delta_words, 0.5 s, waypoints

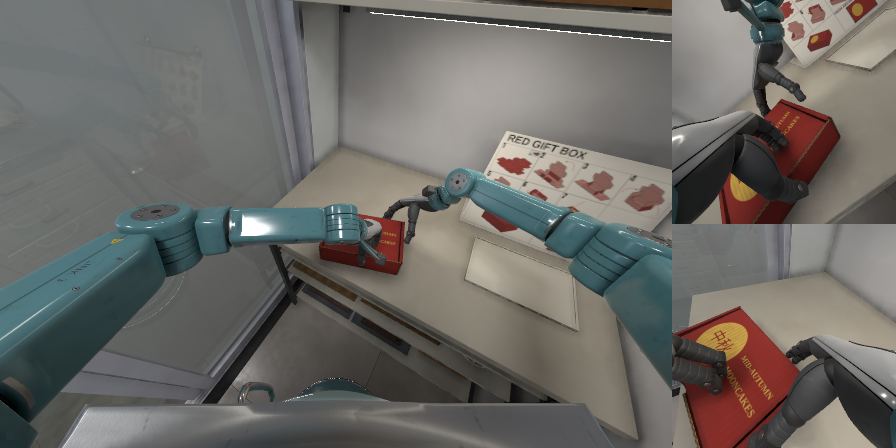R 179 526 416, -43 80 -42, -25 34 91, 96, tips 15 -18 119, 22 112 121, 4 112 122. L 88 517 330, 6 100 -7, -51 -3 -86, 59, tips 15 -10 125, 21 -84 126, 4 -83 125. Base. Head 0 50. Camera 1404, 0 77 64, 100 0 0

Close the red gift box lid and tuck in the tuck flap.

R right 2 up 12 away 9t500500500i500499500m499500500 L left 4 up 26 near 2 tipnear 1 tipleft 1 open 27t500515500i500485500m500480501 B500500500
